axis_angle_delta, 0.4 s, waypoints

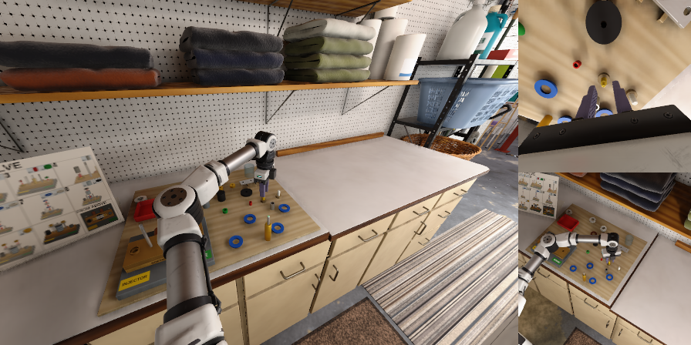R 788 -283 62, -1 1 -100, 72 -70 -1, 29. Base. Camera 253 -35 505, 79 -33 -51, -39 -92 0

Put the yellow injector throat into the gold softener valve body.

position: 0.1 -0.1 -1.4; rotation: 0.71 0.35 -0.62 0.2
base: 0.0 0.0 0.0
